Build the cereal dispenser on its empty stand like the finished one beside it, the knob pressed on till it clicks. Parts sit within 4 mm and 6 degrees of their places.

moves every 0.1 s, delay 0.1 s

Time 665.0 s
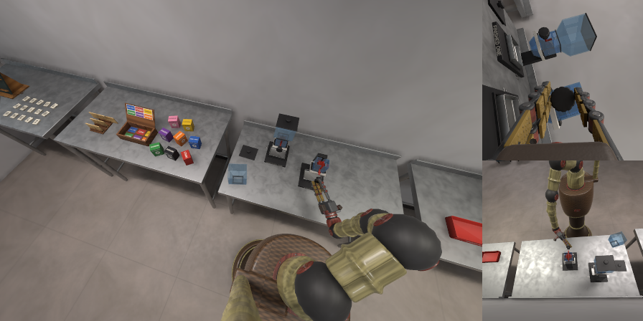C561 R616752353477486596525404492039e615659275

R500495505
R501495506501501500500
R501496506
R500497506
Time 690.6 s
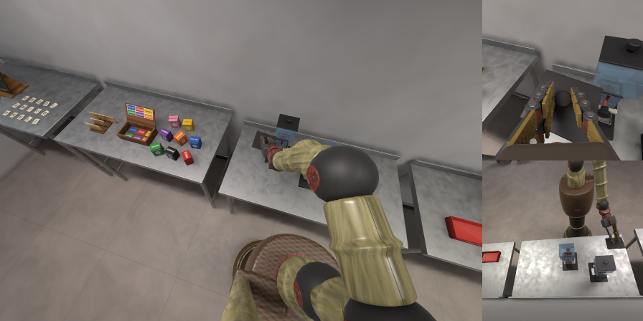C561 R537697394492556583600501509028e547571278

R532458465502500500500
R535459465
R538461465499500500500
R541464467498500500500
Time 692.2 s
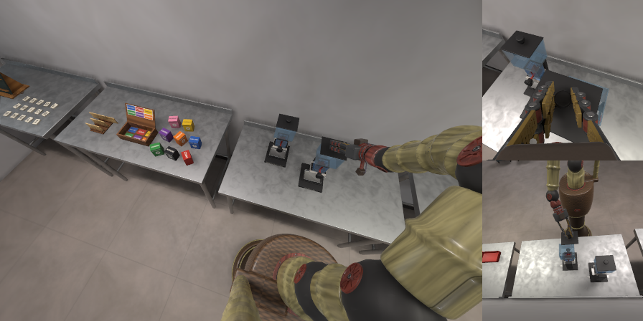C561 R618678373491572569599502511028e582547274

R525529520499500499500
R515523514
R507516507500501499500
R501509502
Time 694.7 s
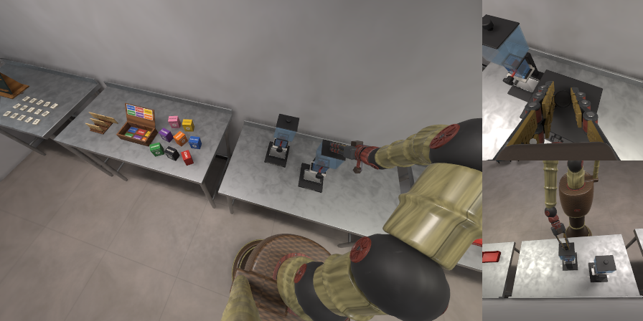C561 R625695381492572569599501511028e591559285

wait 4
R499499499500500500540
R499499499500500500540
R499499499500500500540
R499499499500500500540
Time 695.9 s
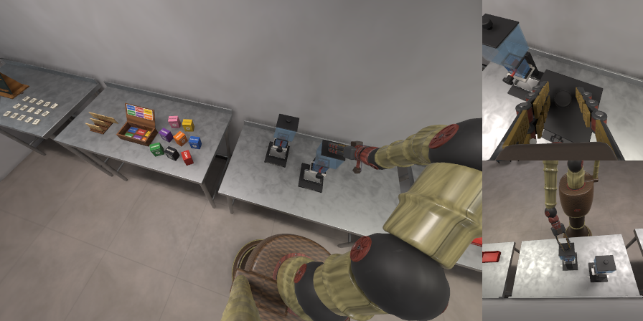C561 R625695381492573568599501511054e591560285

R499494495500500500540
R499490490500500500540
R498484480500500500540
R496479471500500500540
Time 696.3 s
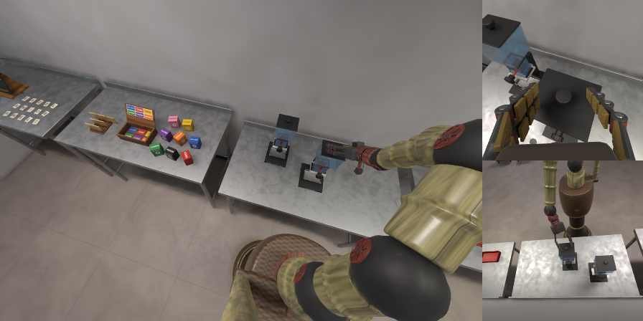C561 R624691375492573568599501511094e590556281

R492480463500500500540
R487485460500500500534
R485490461
R484493465
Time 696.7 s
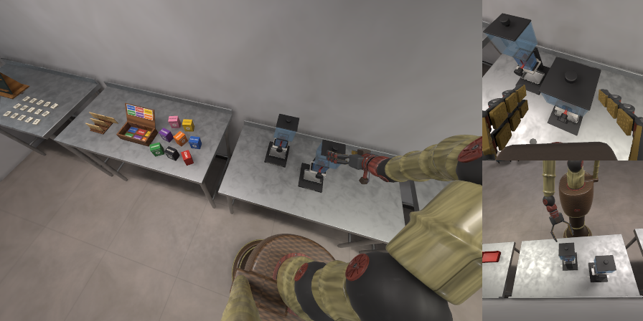C561 R620685361492572569599501510125e585548271

R488496474
R492498484
R496499493
hold
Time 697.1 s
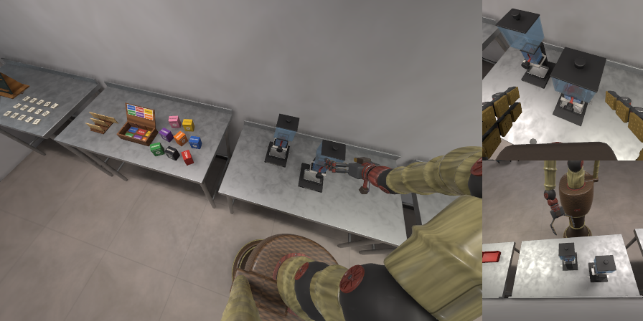C561 R617684354492572569599501510132e582546266

hold
hold
hold
hold
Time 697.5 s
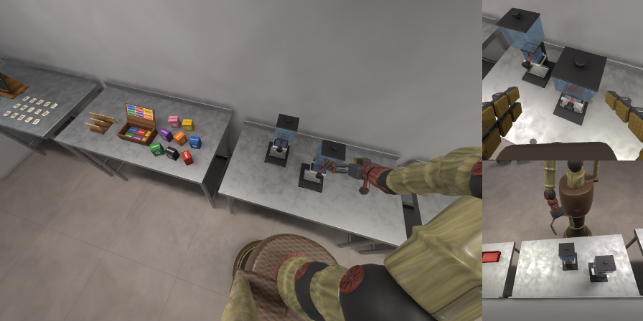C561 R617684354492573568599501511132e582546266

hold
hold
hold
hold
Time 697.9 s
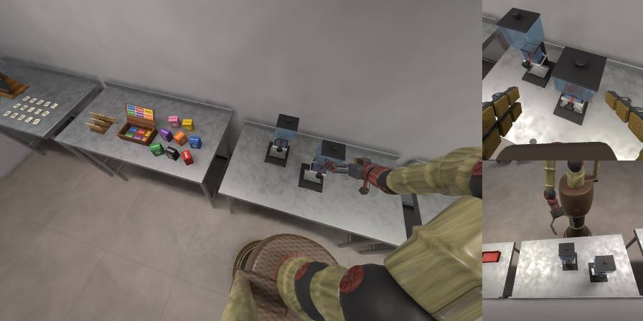C561 R617684354492573568599501510132e582546266

hold
hold
hold
hold
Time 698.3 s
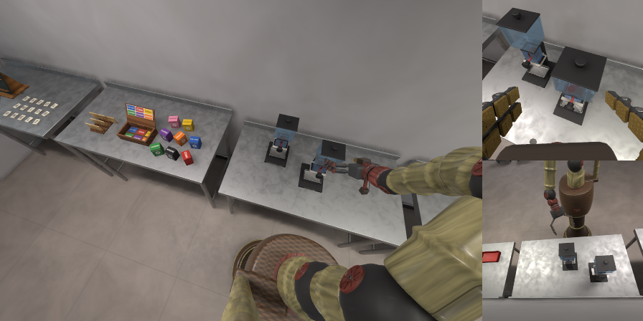C561 R617684354492573568599501511132e582546266

done
